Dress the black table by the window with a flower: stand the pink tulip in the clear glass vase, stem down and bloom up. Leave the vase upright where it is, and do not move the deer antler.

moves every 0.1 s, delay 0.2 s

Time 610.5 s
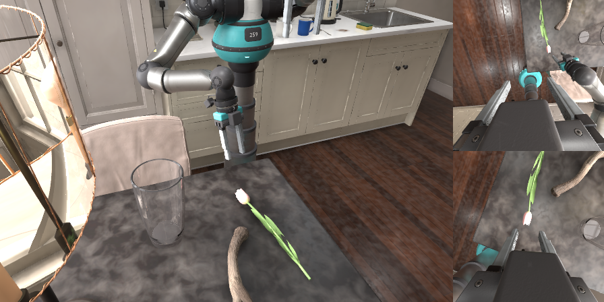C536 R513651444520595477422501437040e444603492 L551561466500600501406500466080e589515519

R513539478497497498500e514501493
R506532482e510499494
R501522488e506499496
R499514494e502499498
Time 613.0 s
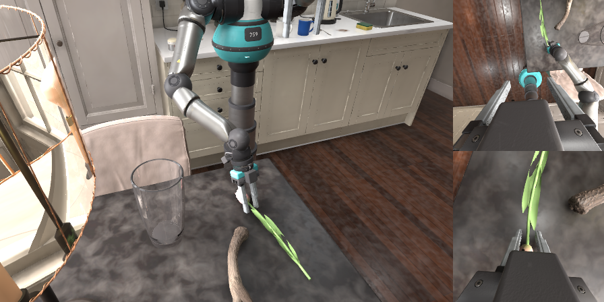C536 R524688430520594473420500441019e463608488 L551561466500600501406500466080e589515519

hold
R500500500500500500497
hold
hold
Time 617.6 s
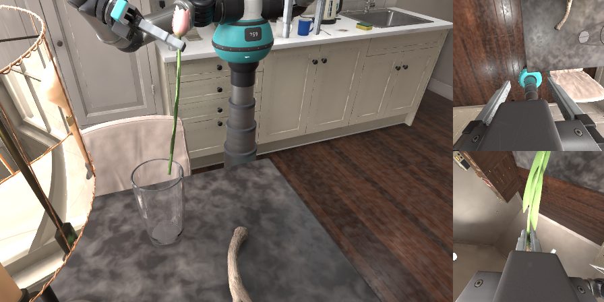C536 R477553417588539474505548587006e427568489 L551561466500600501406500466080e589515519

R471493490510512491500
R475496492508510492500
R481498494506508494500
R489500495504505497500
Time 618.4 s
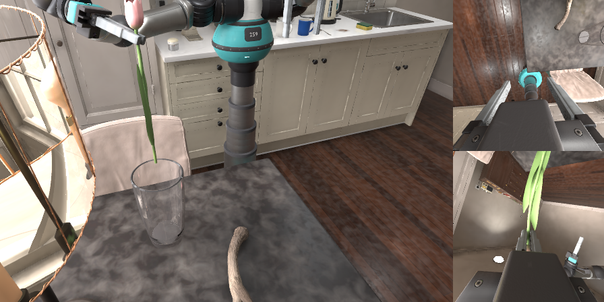C536 R459550411587528459534526590006e423566492 L551561466500600501406500466080e589515519

R501512499
R501526498
R501538497
R501546497
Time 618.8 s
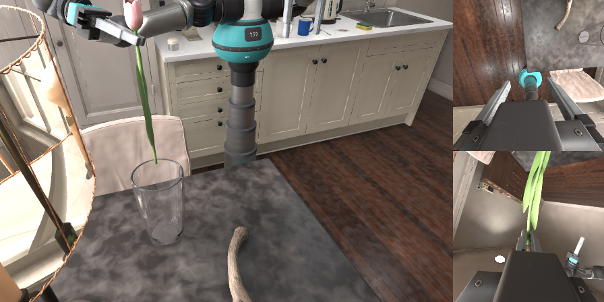C536 R460553411587528459534526590006e422569494 L551561466500600501406500466080e589515519

R500550499499500500500
R499551502498500500500e497524512
R499551504497499500500e499524513
R499551505497499499500e501524512
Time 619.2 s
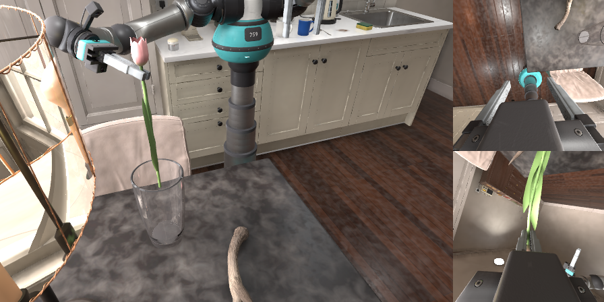C536 R459574410587527459534527590006e420577499 L551561466500600501406500466080e589515519

R498551505497500499500e504526510
R498550505497500499500
R498543505497500499500
R499535503498500500500
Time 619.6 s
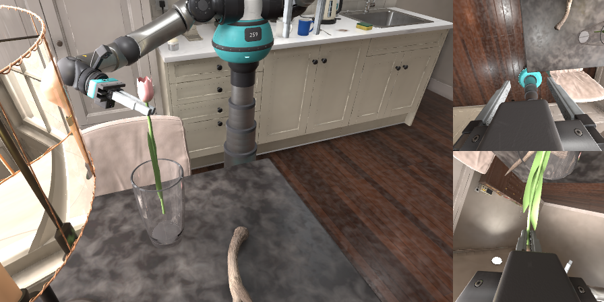C536 R459596412588523458535531589006e422589503 L551561466500600501406500466080e589515519

R499527502498500500500
R500520501
R500513501
R500507501
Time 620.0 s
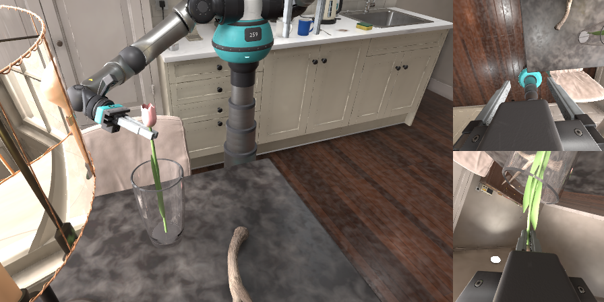C536 R458610414588521457535534587006e425594504 L551561466500600501406500466080e589515519

R500504500
R500502500500500500500
R500500500
hold
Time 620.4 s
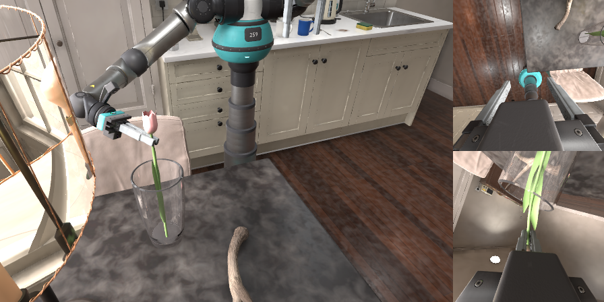C536 R458613414588521457535534588006e425595504 L551561466500600501406500466080e589515519

R500499500500500500529
hold
R500500500
hold
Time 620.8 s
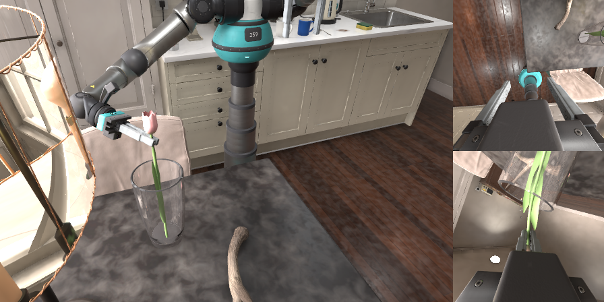C536 R458613414588521457535534587014e425595504 L551561466500600501406500466080e589515519

hold
hold
R499500501500500500540
R491498505500500500540
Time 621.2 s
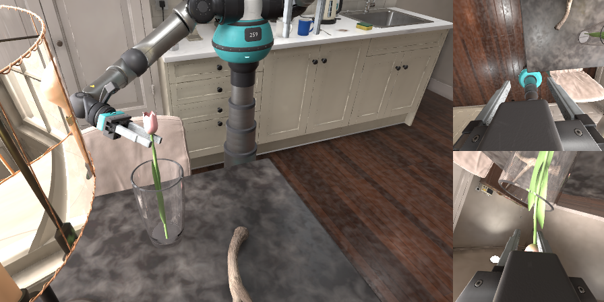C536 R458613414588521457535534587035e425595504 L551561466500600501406500466080e589515519

R480494509500500500540
R468490514500500500535
R460487519
R458484521
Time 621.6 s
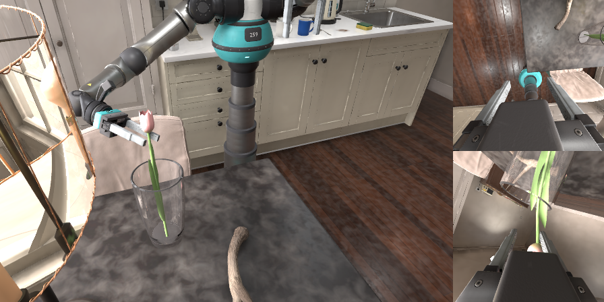C536 R454612416588521457535534587053e424593505 L551561466500600501406500466080e589515519

R458482521499500500500
R459480520
R461478519
R468480516
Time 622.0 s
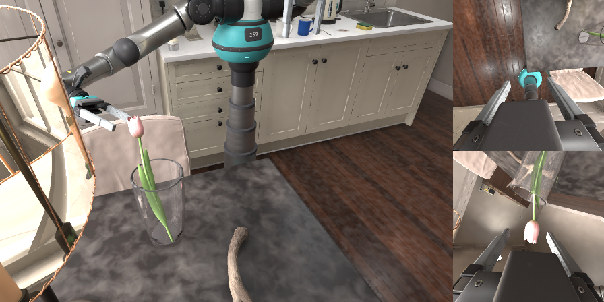C536 R434605426588521457535534587079e417584508 L551561466500600501406500466080e589515519

R477485512
R488492506
R496497502
hold
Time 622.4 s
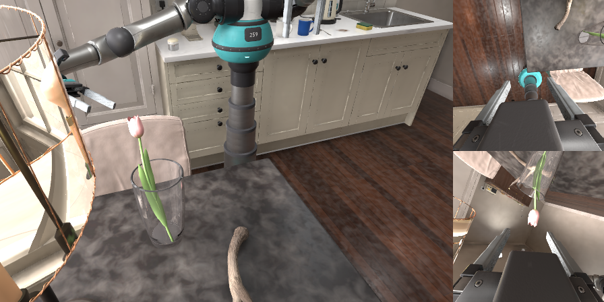C536 R421597432588521457535534587079e417577504 L551561466500600501406500466080e589515519

hold
hold
hold
hold
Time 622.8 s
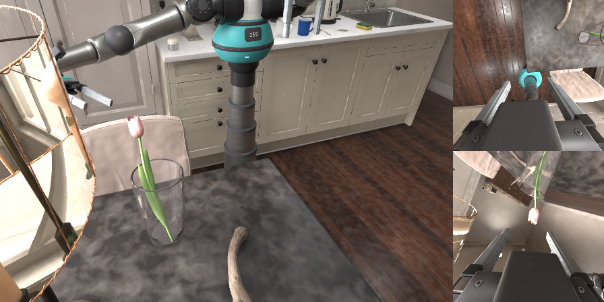C536 R421597432588521457535534587079e417576504 L551561466500600501406500466080e589515519

hold
hold
hold
hold
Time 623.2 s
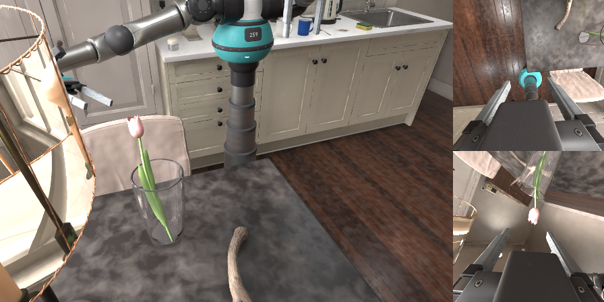C536 R421597432588521457535534587079e417576504 L551561466500600501406500466080e589515519

hold
hold
hold
hold
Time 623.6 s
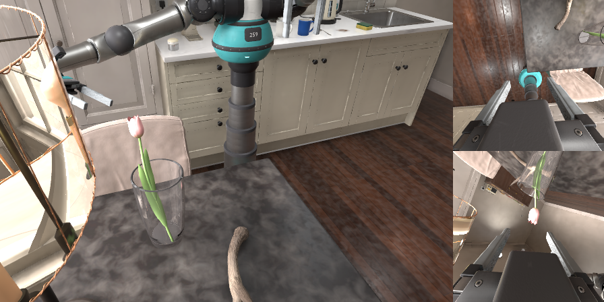C536 R421597432588521457535534587079e417576504 L551561466500600501406500466080e589515519

done
